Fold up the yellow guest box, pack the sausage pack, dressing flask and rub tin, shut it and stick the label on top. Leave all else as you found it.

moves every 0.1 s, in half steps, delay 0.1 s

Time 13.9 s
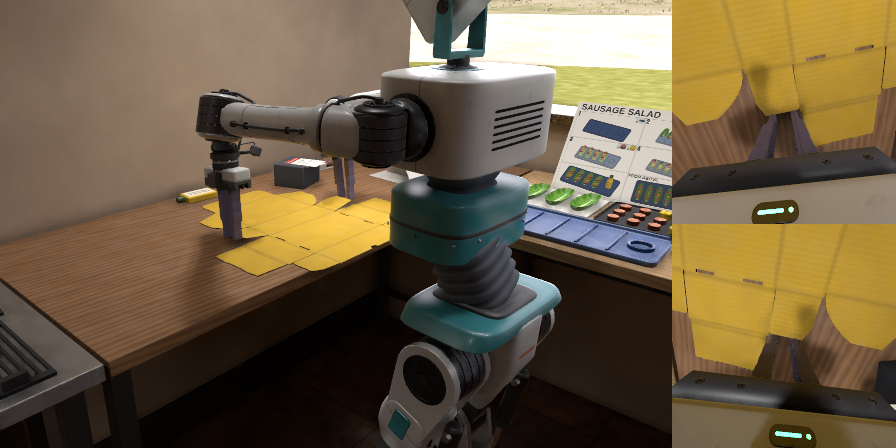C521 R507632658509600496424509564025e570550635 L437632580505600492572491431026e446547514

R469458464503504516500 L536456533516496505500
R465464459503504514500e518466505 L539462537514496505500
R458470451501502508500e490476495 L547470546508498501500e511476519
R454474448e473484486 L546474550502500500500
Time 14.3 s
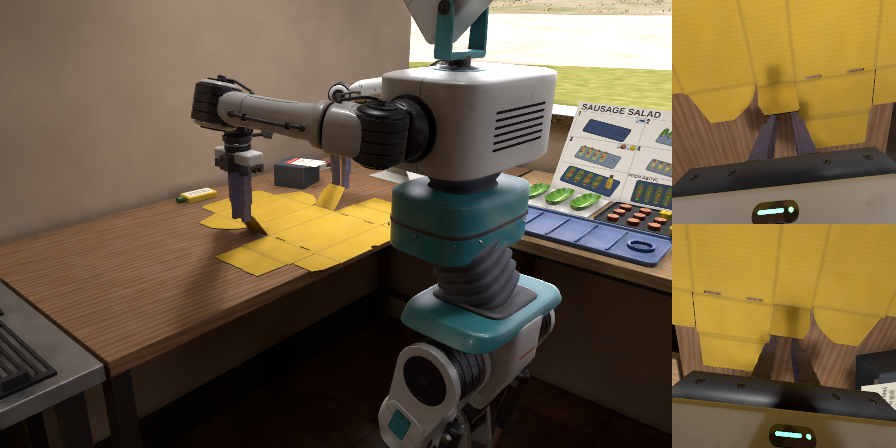C521 R502624653501600500426500567026e574545636 L442624586500600500574500433026e446542512

R450484444e463490481 L548482554
R454496448498500502500e465500481 L546496552502500498500
R456514451489500509500 L544514551511500491500
R457530453481500519500 L543532547519500481500
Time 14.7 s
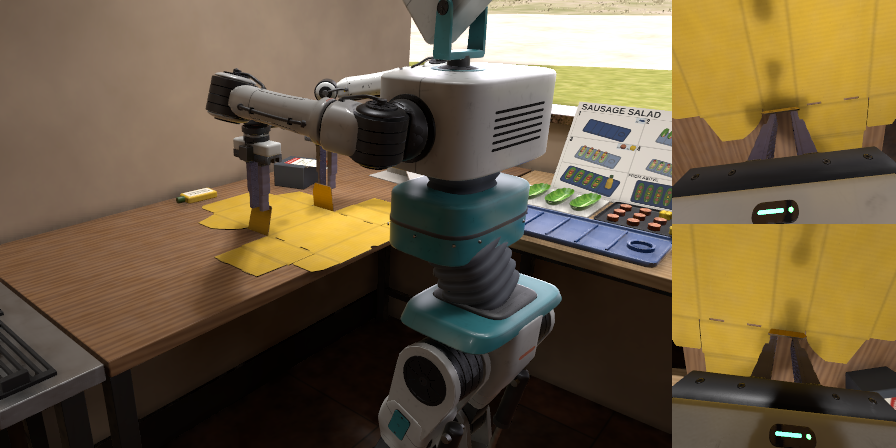C521 R491622640498600497426500567026e566544632 L454622598502600503574500433026e451541523

R465542461476500522500 L535542539526500478500
R472546470474500524500 L526546530526500476500
R482542479474500524500 L518542521526500478500
R489534487476500520500 L511532515524500480500
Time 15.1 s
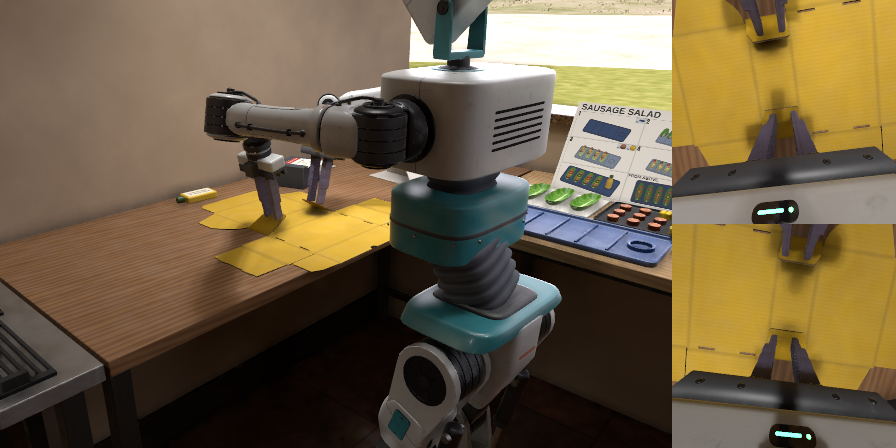C521 R485630633483597481426500567026e569551634 L459630605517597519574500433026e449549520

R494524494485500513500 L506522506515500487500
R496514498494500506500 L502514502506500494500
R498506500 L502508500502500498500
R502496502 L500498498
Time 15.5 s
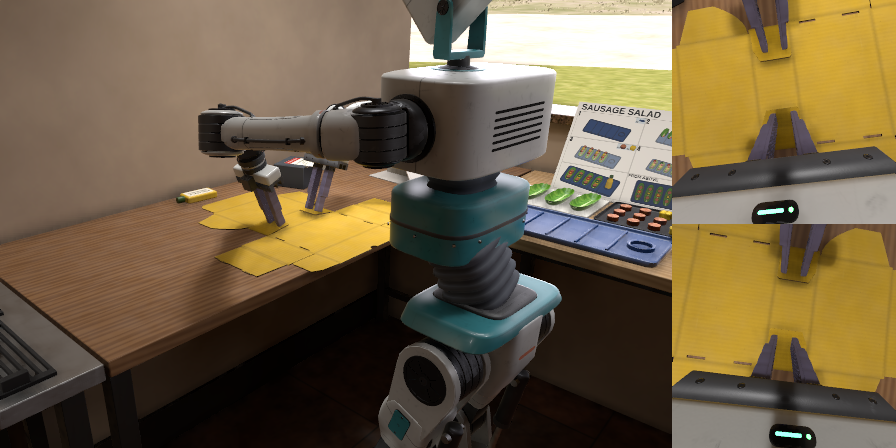C521 R484634632475593472426500567026e572558635 L460634606525593528574500433026e447555514

R509462511504500498500 L491462489496500502500
R522422524508500495500 L480422476491500507500
R533406537511500491500 L469406464489500511500
R545416543513500487500 L462416451487500511500e492440477
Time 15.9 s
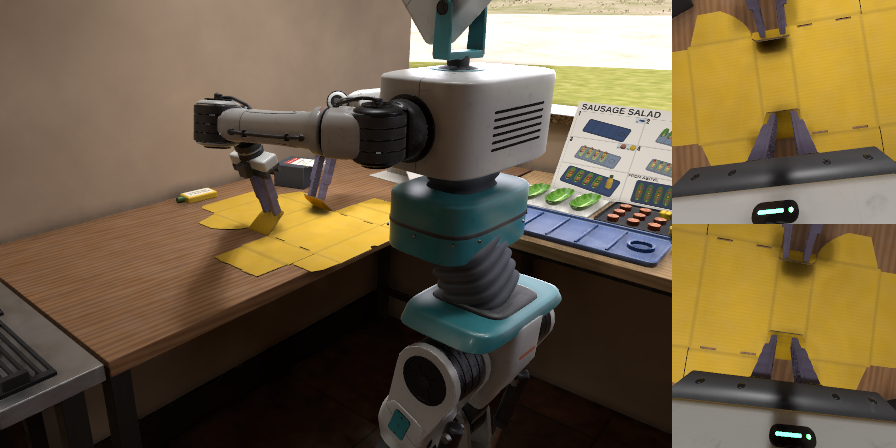C521 R488621637478595477426499567026e576550637 L457621602520595524574501433026e445547511

R565444549513500485500 L457444431485500511500e489446463
R584470550513500487540 L459470411485500513540e484462445
R599490543513500487540 L468490397485500513540
R604498536515500487540 L474498392483500513540
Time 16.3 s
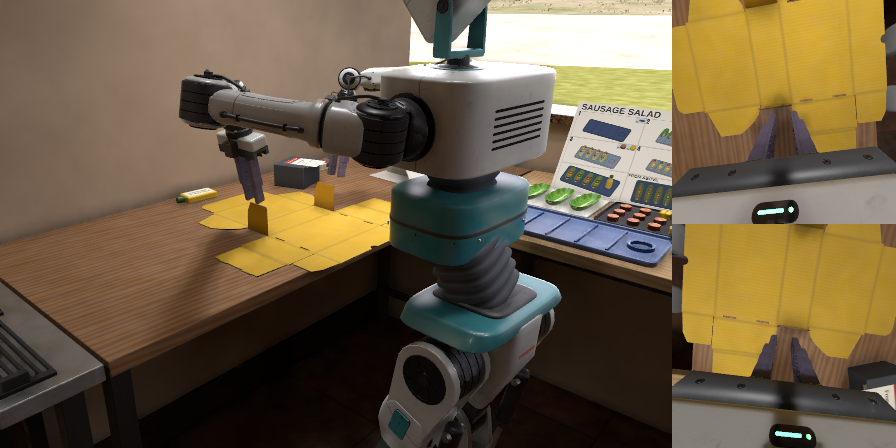C521 R505612647488598487426499567026e587542640 L448612584511598514574501433029e442538499

R606504532513498485540 L478506390483500513540
R604508534513498485540 L478510392485500513537
R602522534513500487540 L478522394485500511500
R598536533511500491523 L477534400487500507500
